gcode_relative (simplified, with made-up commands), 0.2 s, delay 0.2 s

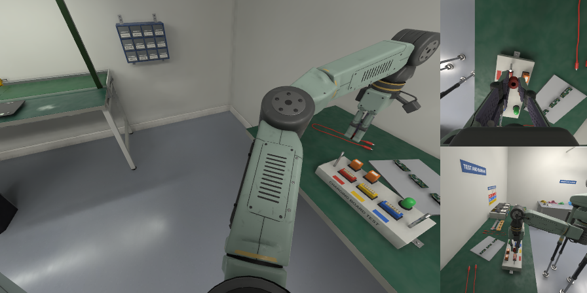R 824 -196 195, 0 0 -100, 84 -55 0, 17. Base. Head 23 41. Camera 234 34 535, 69 29 -66, 39 -92 0

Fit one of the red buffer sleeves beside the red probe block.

G91 G1 X-2.2 Y1.2 Z-10.0 A-0.1 B0.0 C-3.0 S0.2
